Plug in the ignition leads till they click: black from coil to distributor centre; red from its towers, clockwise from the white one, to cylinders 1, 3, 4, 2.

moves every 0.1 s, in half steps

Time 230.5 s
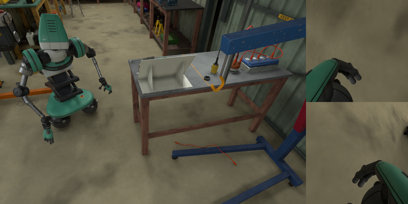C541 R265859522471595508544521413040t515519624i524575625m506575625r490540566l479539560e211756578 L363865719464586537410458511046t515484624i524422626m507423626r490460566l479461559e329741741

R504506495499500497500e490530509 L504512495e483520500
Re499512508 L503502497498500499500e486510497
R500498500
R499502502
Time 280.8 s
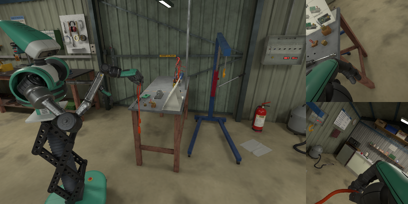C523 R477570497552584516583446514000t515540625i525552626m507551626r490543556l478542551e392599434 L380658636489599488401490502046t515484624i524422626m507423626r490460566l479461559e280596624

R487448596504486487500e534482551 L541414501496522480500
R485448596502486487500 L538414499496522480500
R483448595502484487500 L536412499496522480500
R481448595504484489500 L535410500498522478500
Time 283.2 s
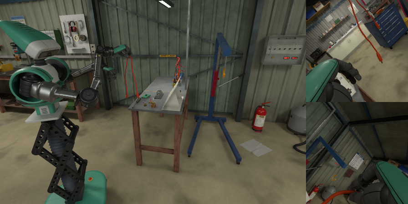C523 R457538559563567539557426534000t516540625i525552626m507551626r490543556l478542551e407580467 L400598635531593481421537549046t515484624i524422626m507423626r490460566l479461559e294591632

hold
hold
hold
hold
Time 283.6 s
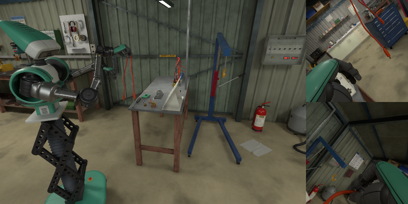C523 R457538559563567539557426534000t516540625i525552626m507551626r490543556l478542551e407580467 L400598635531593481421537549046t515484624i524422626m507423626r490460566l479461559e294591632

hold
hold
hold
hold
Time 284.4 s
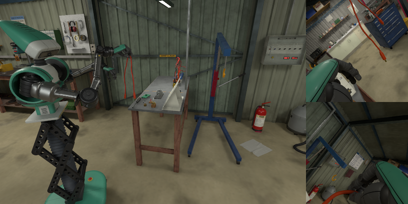C523 R457538559563567539557426534000t516540625i525552626m507551626r490543556l478542551e407580467 L400598635531593481421537549046t515484624i524422626m507423626r490460566l479461559e294591632

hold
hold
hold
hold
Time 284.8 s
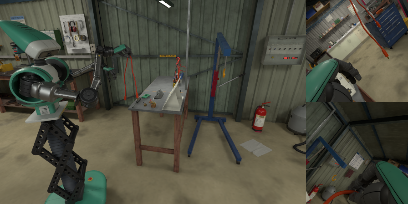C523 R457538559563567539557426534000t516540625i525552626m507551626r490543556l478542551e407580467 L400598635531593481421537549046t515484624i524422626m507423626r490460566l479461559e294591632

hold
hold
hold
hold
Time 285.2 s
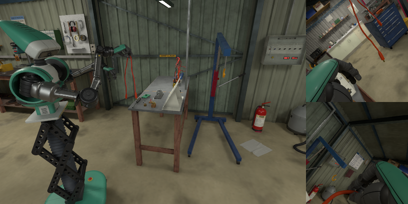C523 R457538559563567539557426534000t516540625i525552626m507551626r490543556l478542551e407580467 L400598635531593481421537549046t515484624i524422626m507423626r490460566l479461559e294591632

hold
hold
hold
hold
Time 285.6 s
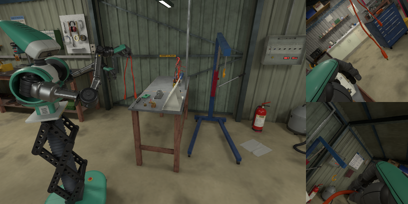C523 R457538559563567539557426534000t516540625i525552626m507551626r490543556l478542551e407580467 L400598635531593481421537549046t515484624i524422626m507423626r490460566l479461559e294591632

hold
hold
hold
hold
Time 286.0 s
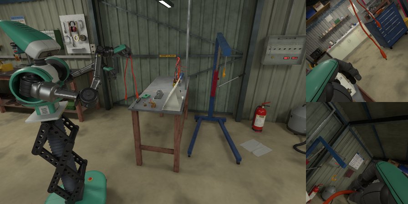C523 R457538559563567539557426534000t516540625i525552626m507551626r490543556l478542551e407580467 L400598635531593481421537549046t515484624i524422626m507423626r490460566l479461559e294591632

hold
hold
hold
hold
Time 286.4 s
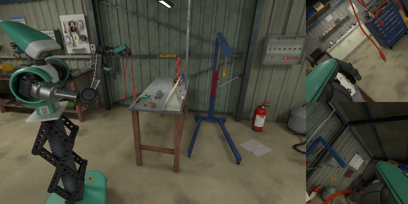C523 R457538559563567539557426534000t516540625i525552626m507551626r490543556l478542551e407580467 L400598635531593481421537549046t515484624i524422626m507423626r490460566l479461559e294591632

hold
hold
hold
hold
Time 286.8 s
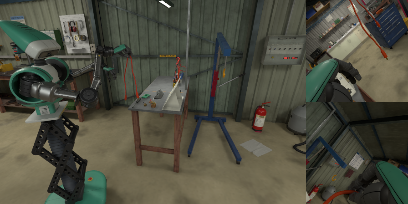C523 R457538559563567539557426534000t516540625i525552626m507551626r490543556l478542551e407580467 L400598635531593481421537549046t515484624i524422626m507423626r490460566l479461559e294591632

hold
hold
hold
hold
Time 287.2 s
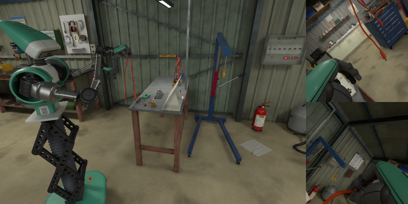C523 R457538559563567539557426534000t516540625i525552626m507551626r490543556l478542551e407580467 L400598635531593481421537549046t515484624i524422626m507423626r490460566l479461559e294591632

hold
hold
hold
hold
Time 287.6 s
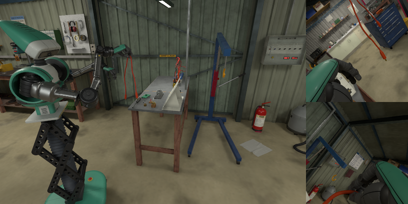C523 R457538559563567539557426534000t516540625i525552626m507551626r490543556l478542551e407580467 L400598635531593481421537549046t515484624i524422626m507423626r490460566l479461559e294591632

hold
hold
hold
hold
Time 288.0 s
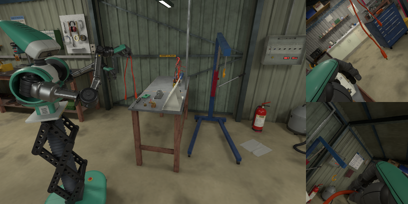C523 R457538559563567539557426534000t516540625i525552626m507551626r490543556l478542551e407580467 L400598635531593481421537549046t515484624i524422626m507423626r490460566l479461559e294591632

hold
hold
B501503499
B502508498
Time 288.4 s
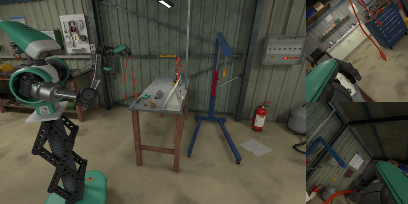C523 R457538558563567539557426534000t516540625i525552626m507551626r490543556l478542551e407580467 L400598635531593481421537549046t515484624i524422626m507423626r490460566l479461559e294591632

B502513498
R499500508 B503517497
B504521496
B505526495
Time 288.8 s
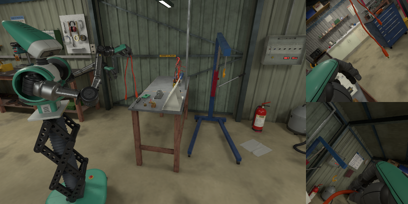C523 R457538564564567538558426534000t516540625i525552626m507551626r490543556l478542551e406580473 L401598641531593481421537549046t515484624i524422626m507423626r490460566l479461559e295591640

B506530494
B507533493
L500500502 B507536493
L500500502 B508540492
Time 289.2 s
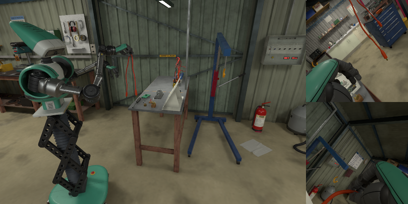C523 R457538576564567537558426533000t516540625i525552626m507551626r490543556l478542551e404580486 L403598654531593480422537551046t515484624i524422626m507423626r490460566l479461559e297591654

B509544491
B509547491
B510550490
B511553489
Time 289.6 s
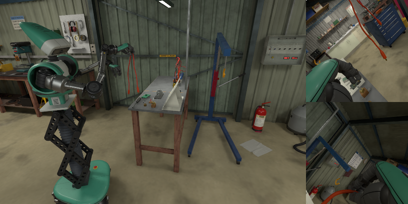C523 R458538592565567535559426531000t516540625i525552626m507551626r490543556l478542551e403580504 L406598672530593479424537553046t515484624i524422626m507423626r490460566l479461559e300591675

B511555489
B511557489
B512558489
B512560488
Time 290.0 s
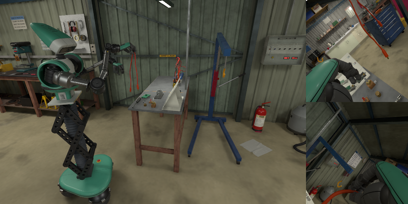C523 R460538612567567533560426529000t516540625i525552626m507551626r490543556l478542551e402580526 L410598693530593478425537556046t515484624i524422626m507423626r490460566l479461559e304591700

B512562488
B513563487
B513563487
B513563487
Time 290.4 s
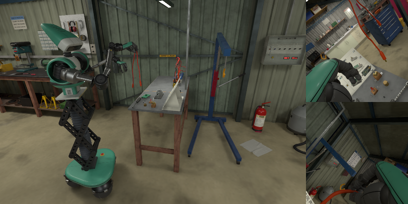C523 R462538634568567531561426527000t516540625i525552626m507551626r490543556l478542551e401580550 L416598717529593477428537558046t515484624i524422626m507423626r490460566l479461559e311591728

B513563488
B513563488
B512563488
B512562488
